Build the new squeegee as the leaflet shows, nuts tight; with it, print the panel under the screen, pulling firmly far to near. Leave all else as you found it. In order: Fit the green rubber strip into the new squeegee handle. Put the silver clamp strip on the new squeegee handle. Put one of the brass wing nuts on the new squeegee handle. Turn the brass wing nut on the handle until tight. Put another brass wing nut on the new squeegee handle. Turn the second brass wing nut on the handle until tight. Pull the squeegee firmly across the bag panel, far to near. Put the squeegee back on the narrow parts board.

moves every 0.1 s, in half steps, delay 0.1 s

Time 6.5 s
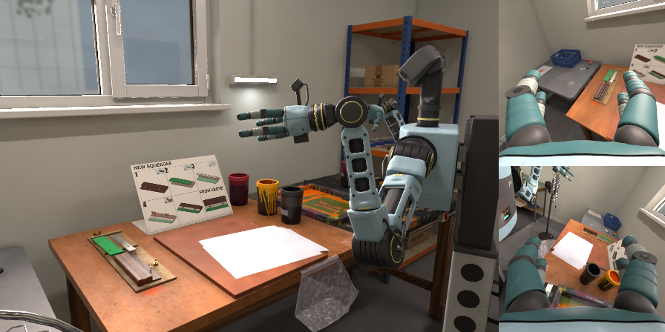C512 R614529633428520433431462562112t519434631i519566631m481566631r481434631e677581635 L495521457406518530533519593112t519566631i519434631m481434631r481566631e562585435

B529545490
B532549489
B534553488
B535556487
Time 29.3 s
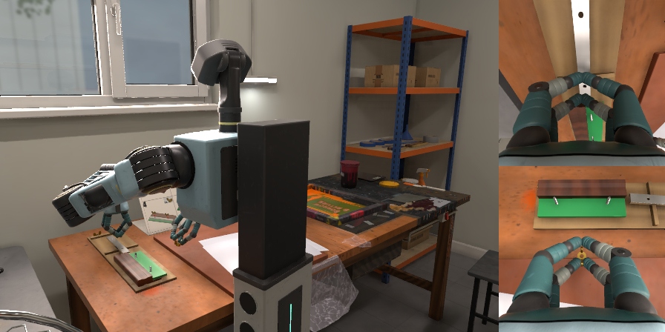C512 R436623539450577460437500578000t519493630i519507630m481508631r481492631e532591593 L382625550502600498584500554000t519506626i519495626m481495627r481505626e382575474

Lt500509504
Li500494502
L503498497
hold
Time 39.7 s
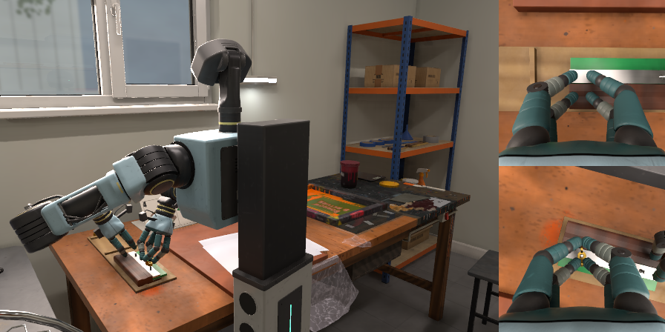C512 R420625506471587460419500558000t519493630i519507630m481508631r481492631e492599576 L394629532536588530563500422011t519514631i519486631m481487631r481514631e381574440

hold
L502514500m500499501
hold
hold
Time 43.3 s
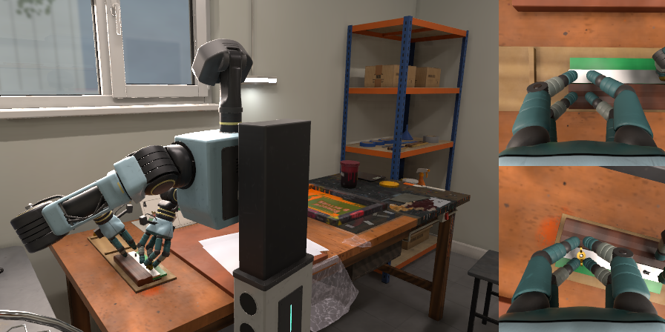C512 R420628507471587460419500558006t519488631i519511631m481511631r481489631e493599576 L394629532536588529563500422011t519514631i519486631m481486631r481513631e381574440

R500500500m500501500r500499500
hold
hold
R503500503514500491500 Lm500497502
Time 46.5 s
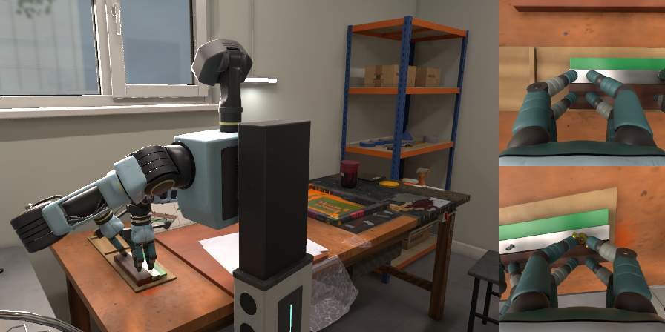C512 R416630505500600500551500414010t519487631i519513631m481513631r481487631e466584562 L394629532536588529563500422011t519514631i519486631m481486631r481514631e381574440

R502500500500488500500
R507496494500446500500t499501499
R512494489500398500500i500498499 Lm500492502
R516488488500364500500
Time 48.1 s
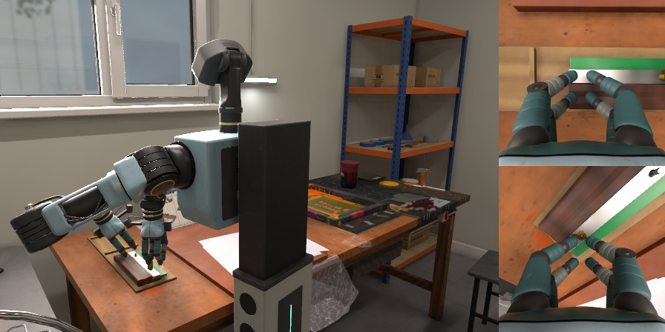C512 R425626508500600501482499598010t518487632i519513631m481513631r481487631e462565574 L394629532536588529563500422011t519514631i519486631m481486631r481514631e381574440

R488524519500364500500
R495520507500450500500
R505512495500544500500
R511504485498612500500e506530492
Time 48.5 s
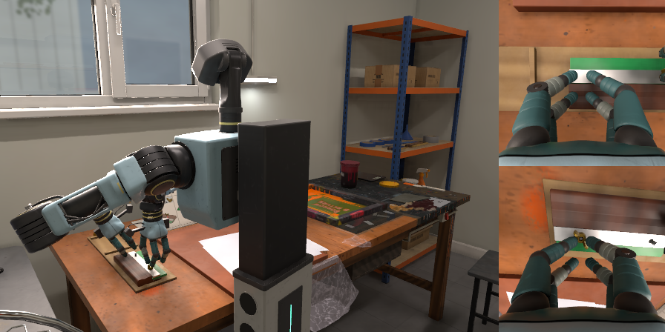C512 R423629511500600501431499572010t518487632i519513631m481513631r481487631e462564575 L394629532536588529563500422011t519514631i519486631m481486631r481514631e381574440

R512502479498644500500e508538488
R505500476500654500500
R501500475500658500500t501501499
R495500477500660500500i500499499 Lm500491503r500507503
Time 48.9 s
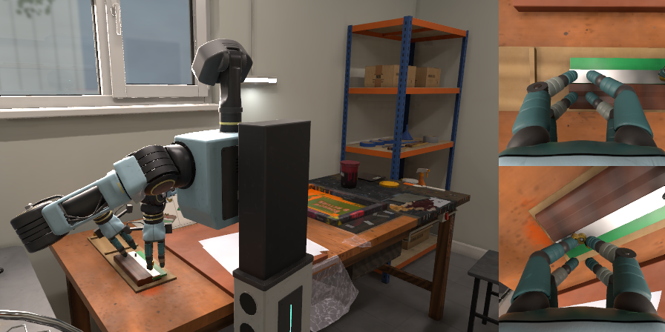C512 R425630507500600500501500600011t518486632i519514632m481513631r481487631e463569573 L394629532536588529563500422011t519514631i519486631m481486631r481514631e381574440

R489500480500660500500
R485500481500660500500e506538470
R480500486500660500500e505538468
R477500491500660500500e507538470
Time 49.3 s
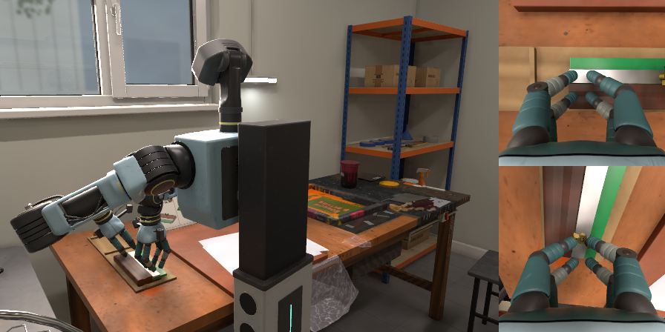C512 R423630504500600500571500570011t519486631i519514631m481513631r481487631e463573569 L394629532536588530563500422011t519514631i519486631m481486631r481514631e381574440

R476502495500658500500e508534472
R476500501502658500500i500498500e510534473 Lr500508503
R477500507502658500500i500497499
R480500511500660500500
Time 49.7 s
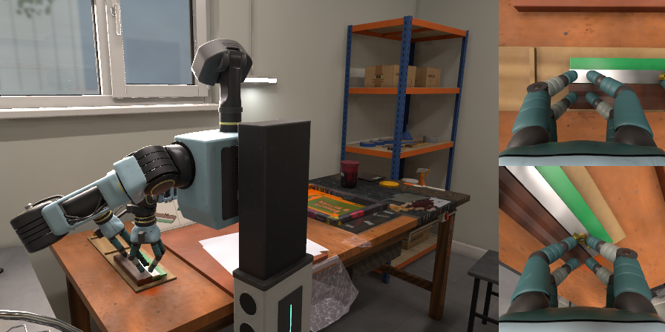C512 R419630503501600499599499488012t519487631i519514631m481513631r481487631e464579565 L394629532536588530563500422011t519514631i519486631m481486631r481514631e381574440

R483502514500648502500e506516492
R489502513500606502500t500501500i500497499e502504500
R494500508t500502500i500497499e498496502
hold
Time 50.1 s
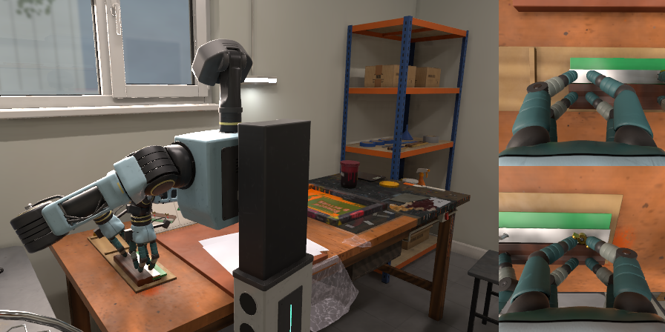C512 R416630505500600500556500417011t519487631i519514631m481513631r481487631e466583563 L394629532536588530563500422011t519514631i519486631m481486631r481514631e381574440

Lm500490503
hold
Ri500496500
R503498497500470500500i500496499
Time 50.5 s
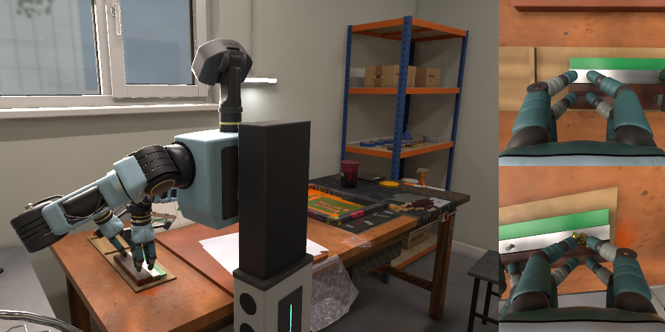C512 R416630505500600500551500414010t519487631i519514631m481513631r481487631e466582563 L394629532536588530563500422011t519514631i519486631m481486631r481514631e381574440

R508496492500422500500 Lr500509503
R516492488500378500500
R520486489500354500500t500500499
R523484493500344498500t500499500i500501500
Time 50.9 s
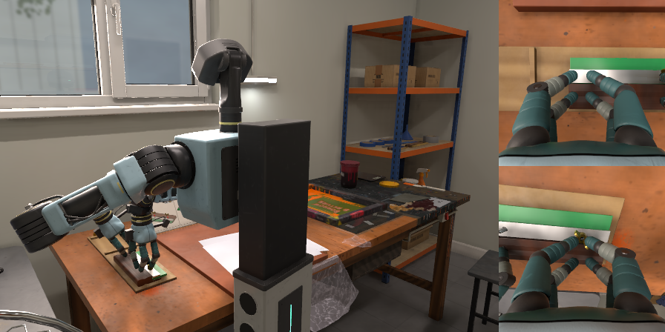C512 R418629503500600500583500444006t519488631i519511630m481513631r481487631e464578565 L394629532536588530563500422011t519514631i519486631m481486631r481514631e381574440

R526484496500342498500e488466519
R527488502500342498500i500503501e493468522
R525492509500342500500e495470524
R522496514500342500500
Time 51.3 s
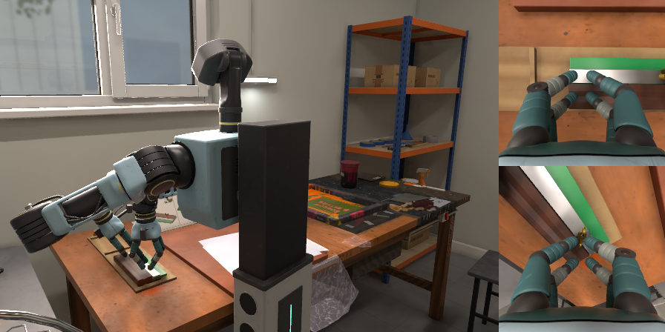C512 R422627503500600500596500529009t519487631i519512631m481513631r481487631e462573568 L394629532536588530563500422011t519514631i519486631m481486631r481514631e381574440

R519498518500342500500
R515500521500340500500
R512500524500340498500
R506500525500340498500 Lm500489503
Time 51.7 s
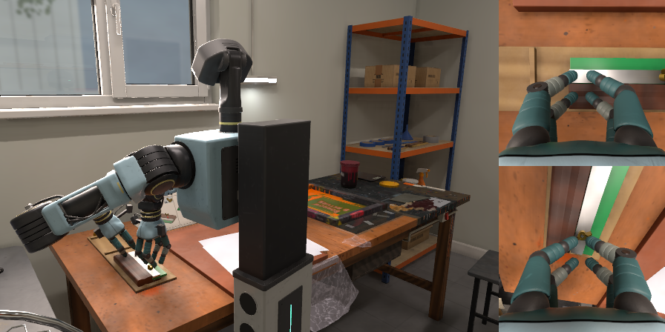C512 R424626506500600500537500593010t519487631i519513631m481513631r481487631e462567573 L394629532536588530563500422011t519514631i519486631m481486631r481514631e381574440

R500500527500342500500
R492510526500342500500e502478516 Lr500510503
R489522523500342500500e500486508
R491524514500402500500
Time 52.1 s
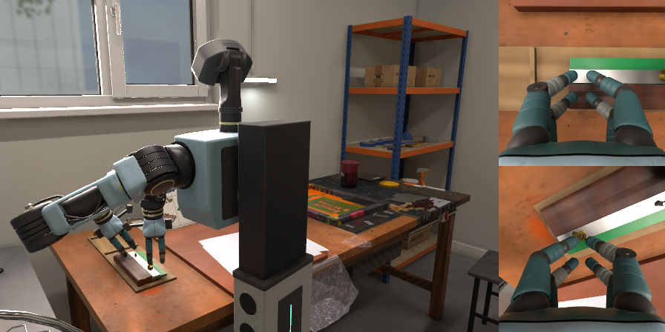C512 R424627510500600500451500587010t519487631i519513631m481513631r481487631e462562575 L394629532536588530563500422011t519514631i519486631m481486631r481514631e381574440

R500516502500498500500
R508508490500584500500
R512502481500632500500
R509500475500652500500
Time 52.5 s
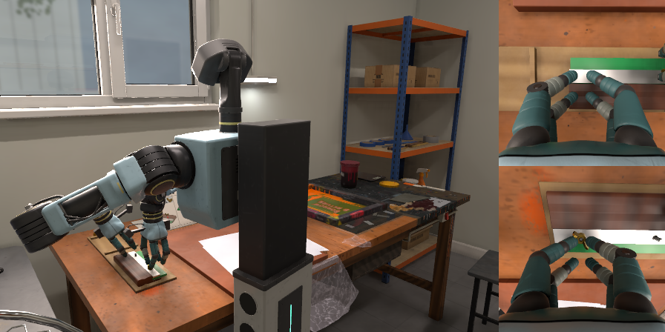C512 R424630510500600500450500586010t519487631i519513631m481513631r481487631e462564575 L394629532536588530563500422011t519514631i519486631m481486631r481514631e381574440

R503500475500658500500e503538479
R497500476500660500500
R493502477500660500500i500499500
R487502480500660500500
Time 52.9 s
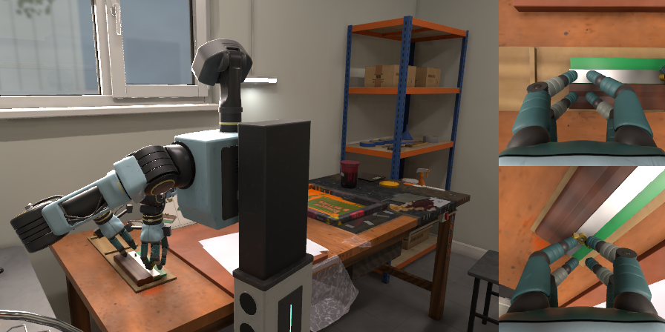C512 R425630506501600500534500594012t518487631i519514632m481513631r481487631e462570571 L394629532536588530563500422011t519514631i519486631m481486631r481514631e381574440

R482502484500658500500i500498499
R479500488500658500500
R478500493500658500500e508536474
R475500499500660500500i500497499e511538475
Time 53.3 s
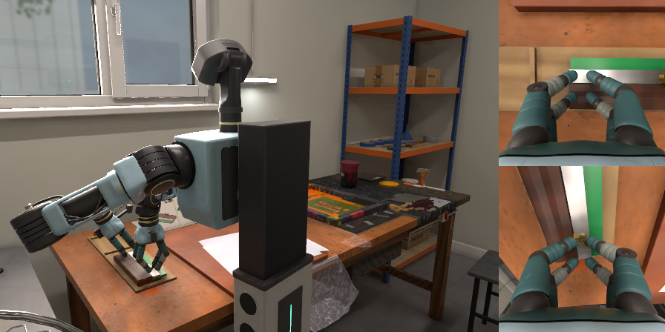C512 R422630503501600500590499543011t518487631i519514631m481513631r481487631e463574568 L394629532536588530563500422011t519514631i519486631m481486631r481514631e381574440

R476502503500660500500
R477502509502660500500
R481500515502658500500t500501500 Lm500488503
R485500514500628502500
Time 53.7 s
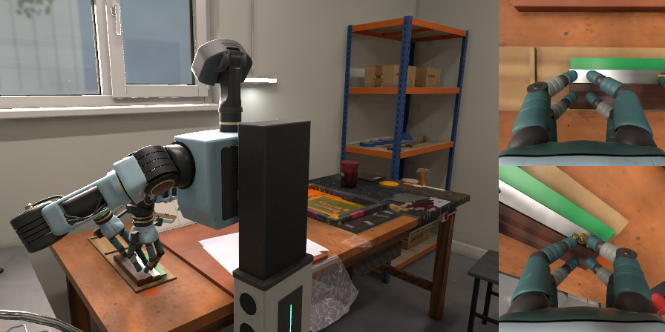C512 R418630503501600499584499446011t518487631i519514631m481513631r481487631e465581563 L394629532536588530563500422011t519514631i519486631m481486631r481514631e381574440

R492500510500580502500i500496499
Rt501501499 Lm500488502
Lr500510503
hold
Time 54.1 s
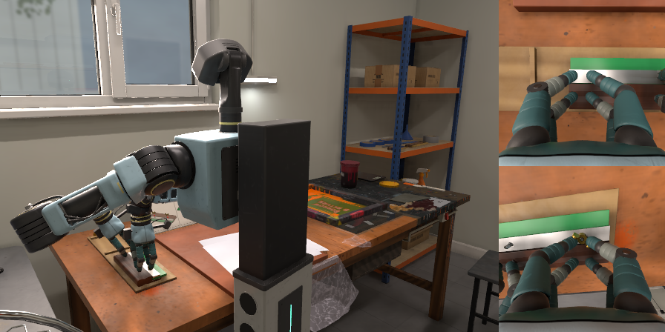C512 R416630505500600500552500415011t519487631i519514631m481513631r481487631e466583563 L394629532536588530563500422011t519514631i519486631m481485631r481514631e381574440

hold
R505498495500450500500t500502500 Lm500492503
R512494489500400500500
R518488488500362500500e486472511 Lm500493503
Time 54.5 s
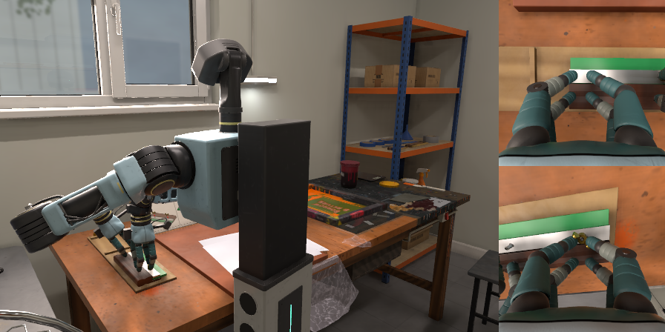C512 R417630504500600500562500422009t519487631i519513631m481513631r481487631e465581563 L394629532536588530563500422011t519514631i519486631m481483631r481514631e381574440

R522486489500348500500t499500500i500497499 Lm500493503r500510503
R525484494500344500500t499499500i500501500 Lm500494503
R527486500500342500500 Lm500494502
R526490504500342498500t500499500i500503501 Lr500509503
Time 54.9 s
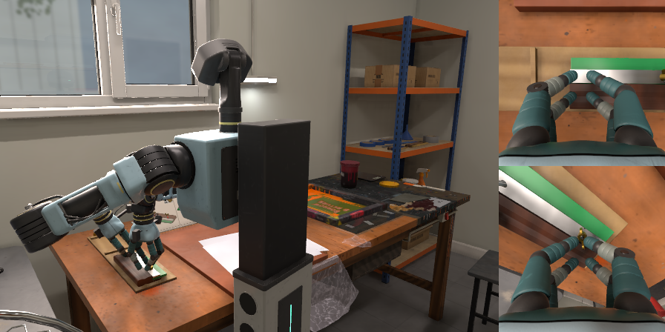C512 R420627503500600500600500494007t518488631i519511630m481513631r481487631e463576566 L394629532536588530563501422011t519514631i519486631m481484632r481515631e381574440

R525494511500342498500 Lm500494502
R522496516500342500500e497472525
R519498518500340500500 Lm500495502r500508503
R513500522500340500500
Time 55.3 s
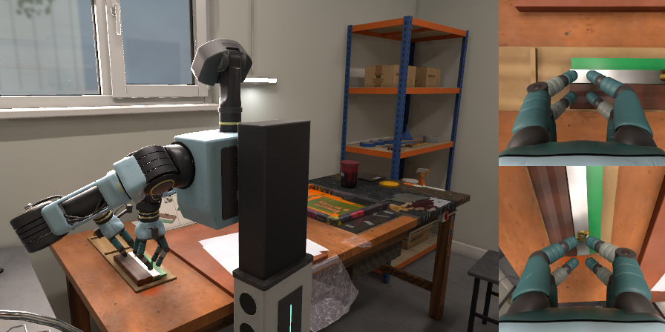C512 R423627504500600500575500566010t518487631i519513631m481513631r481487631e462571570 L394629532536588530563501422011t519514631i519486631m481484631r481515631e381574440

R508500525500342500500 Lm500496502
R502500526500342500500
R496502526500342500500
R491514525500340500500 Lm500497502r500507503
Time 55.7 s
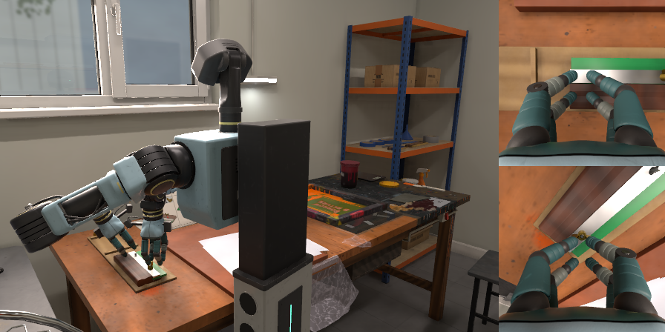C512 R425627508500600500485500599010t518487631i519513631m481513631r481487631e462564575 L394629532536588530563501422011t519514631i519486631m481484632r481515631e381574440

R490524519500356500500
R496522509500440500500e502506502
R505512497500536500500 Lm500497501
R509504486500608500500 Lm500498501
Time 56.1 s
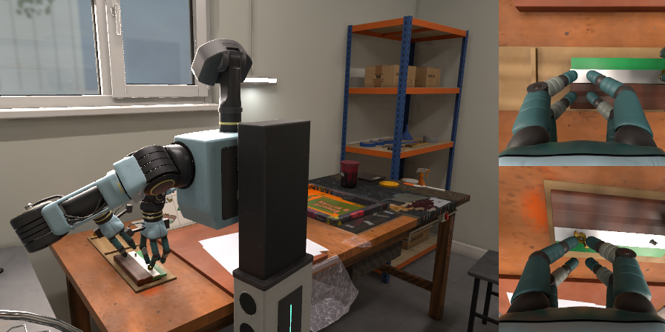C512 R423630511500600500430500572010t518487631i519513631m481513631r481487631e462564575 L394629532536588530563501422011t519514631i519486631m481485632r481515632e381574440

R510502479500642500500 Lr500506502
R505500476500654500500
R501500475500658500500
R495502477500660500500 Lm500499500
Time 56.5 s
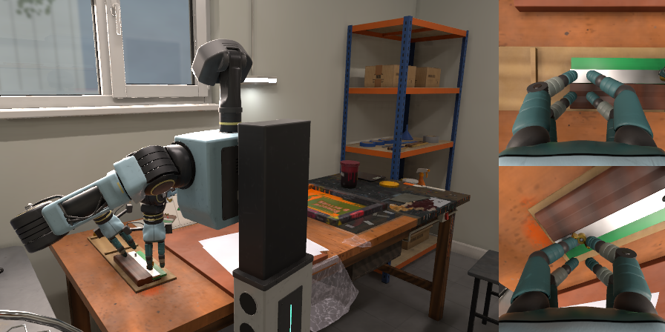C512 R425630508500600500488500599011t518487631i519514631m481513631r481487631e462567574 L394629532536588530563501422011t519514631i519486631m481484632r481515632e381574440

R491502477500660500500i500499499e504538472
R485500481500660500500e506540470 Lr500506502
R482500486500660500500t501501500 Lm500500501r500506502
R479500490500660500500 Lm500501500
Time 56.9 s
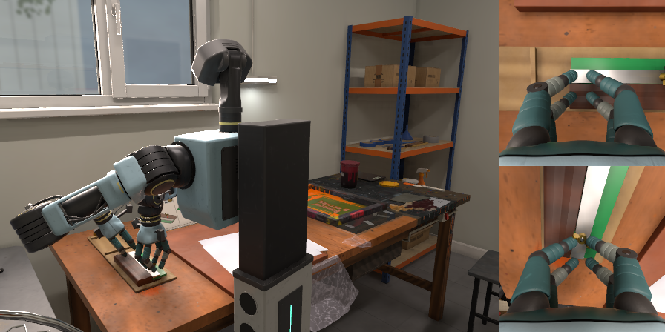C512 R423630504500600500577500563011t518487631i519514631m481513631r481487631e463574568 L394629532536588530563501422011t519514631i519486631m481484631r481515631e381574440

R476500495500658500500i500498500 Lr500505502
R476502501500658500500
R477502505500660500500e513536477 Lm500502500
R480500511500660500500i500497499
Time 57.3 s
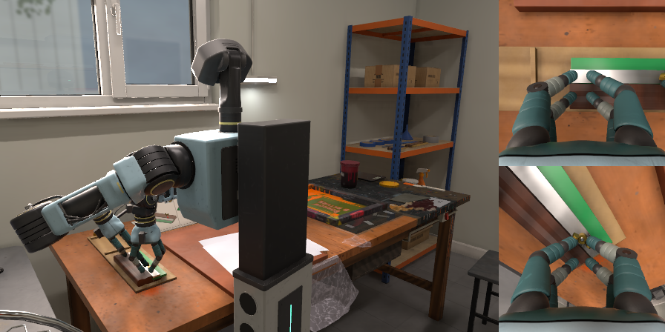C512 R419630503501600499598499479011t519487631i519514631m481513631r481487631e464579564 L394629532536588530563501422011t519514631i519486631m481484631r481515631e381574440

R483500514500652500500
R489502513502610500500 Lr500504502
Ri500497499 Lm500503500
Rt500501500
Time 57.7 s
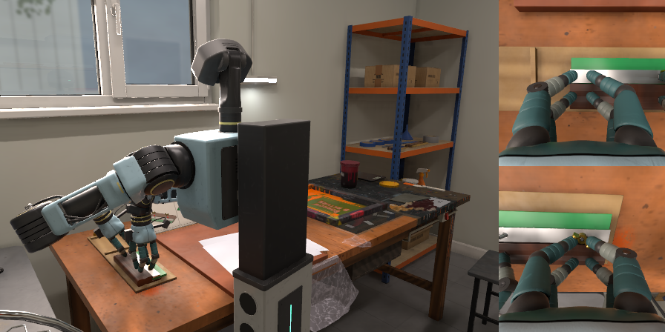C512 R416630505501600499557499418011t519487631i519514631m481513631r481487631e466584562 L394629532536588530563501422011t519514631i519486631m481484631r481515631e381574440

R500500502500508502500i500497499
Lm500504500r500503502
R500500500
hold
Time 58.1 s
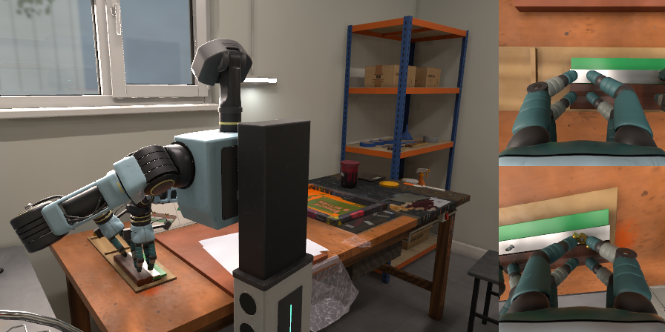C512 R416630505500600500551500414010t519487631i519514631m481513631r481487631e466584562 L394629532536588530563501422011t519514631i519486631m481485631r481515631e381574440

R503498497500472500500
R508496492500426500500i500496499 Lr500502502
R514492489500382500500 Lm500505499
R520486487500356500500e485468516
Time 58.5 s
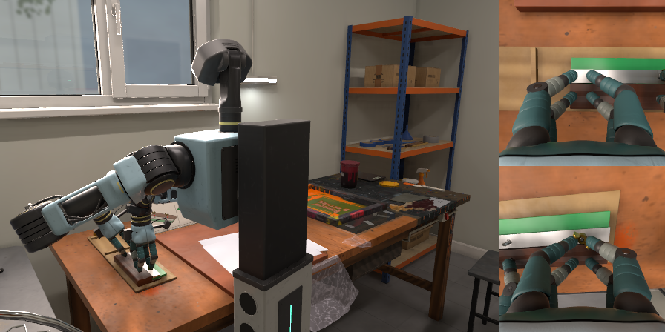C512 R417630504500600500563500422009t519487631i519513631m481513631r481487631e466583562 L394629532536588530563501422011t519514631i519486631m481485632r481515631e381574440

R523484493500346500500i500501500e486468520
R526484496500342498500t500499500 Lr500502502
R525488503500342498500
R524492507500342498500i500502501 Lr500503502
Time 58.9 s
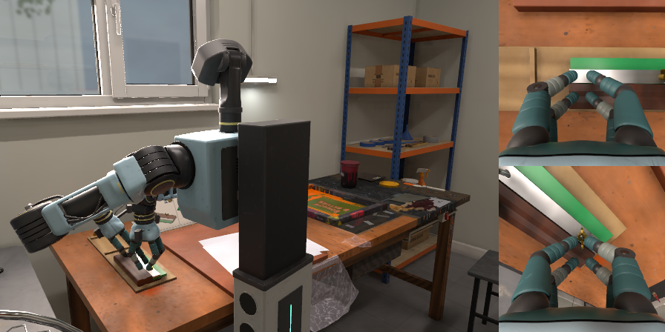C512 R420627503500600500600500505008t519487631i519512631m481513631r481487631e463576566 L394629532536588529563500422011t519514631i519486631m481488631r481514631e381574440

R523496513500342500500
R520498518500340500500i500501500 Lm500501500
R517498521500340500500e500468529
R512498524500340498500e502472526 Lm500500499
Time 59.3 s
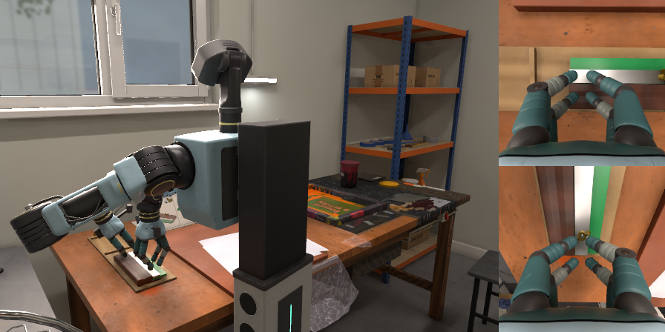C512 R424627505500600500559500581010t519487631i519513631m481513631r481487631e462570571 L394629532536588529563500422011t519514631i519486631m481488631r481514631e381574440

R506500525500342498500
R500502527500342498500
R494508526500342500500 Lm500499501r500504502
R489520523500340500500 Lm500498501
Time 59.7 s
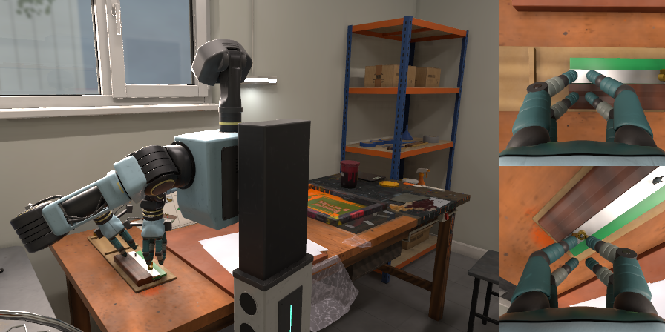C512 R425627508500600500485500599010t519487631i519513631m481513631r481487631e462566574 L394629532537588529563500422011t519514631i519486631m481488630r481513631e381574440

R491524514500394500500
R500518502500490500500 Lr500505502
R508508490500576500500 Lm500497501
R510504481500628500500e506534488
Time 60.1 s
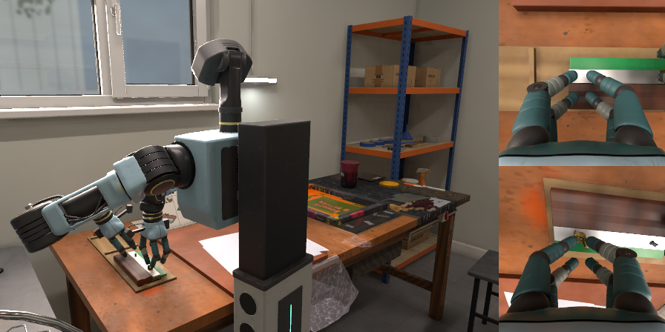C512 R424630511500600500430500572010t519487631i519513631m481513631r481487631e462563575 L394629532537588529563500422011t519514631i519486631m481488630r481513631e381574440

R507500478500650500500 Lm500496502
R503500477500658500500t500501500 Lr500505503
R499500476500658500500 Lm500495502
R493500477500660500500i500499500
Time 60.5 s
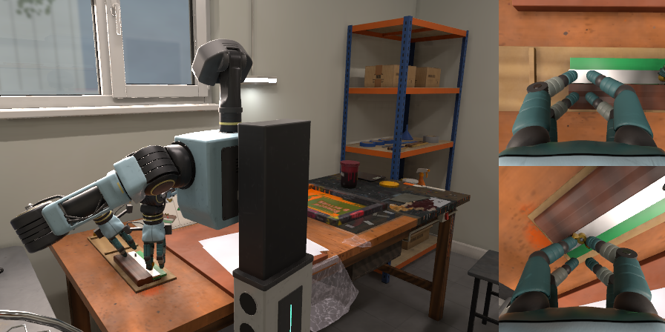C512 R425630507500600500510500599011t519486632i519514631m481513631r481487631e463570572 L394629532536588529563500422011t519514631i519486631m481488630r481513631e381574440

R487502480500660500500t500501499e504538470 Lm500494502
R484502483500660500500e506540470 Lr500506503
R481502488500658500500i500498500e507538470 Lm500494502
R478500493500658502500t500501500e508534472 Lm500493502
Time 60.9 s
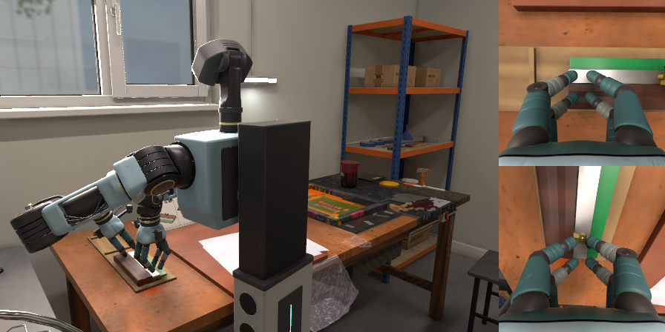C512 R423630504501600500578500563011t518487631i519514631m481513631r481487631e463574569 L394629532536588529563500422011t519514631i519486631m481488631r481513631e381574440

R475500497502658502500e510534471
R476500503500660500500 Lm500493502
R477500509500660500500 Lm500493502r500507503
R481502515500660500500t501502499i500497499 Lm500492502
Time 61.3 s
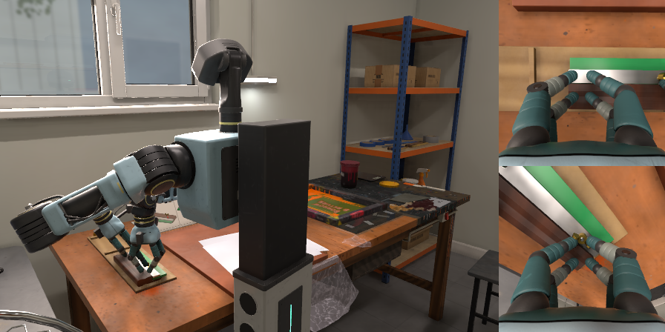C512 R419630503500600500598500479011t518487631i519514632m481513631r481487631e465580564 L394629532536588529563500422011t519514631i519486631m481487631r481513631e381574440

R485502514500632500500e508518490
R490502510500584500500
Ri500497499 Lr500508503
hold
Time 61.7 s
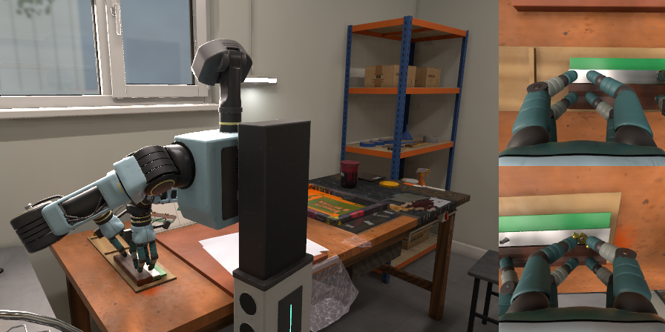C512 R416630505500600499557499418010t519487631i519514631m481513631r481487631e466584562 L394629532536588529563500422011t519514631i519486631m481486631r481513631e381574440

hold
R500500500500502500500t500501500
hold
Lm500493503
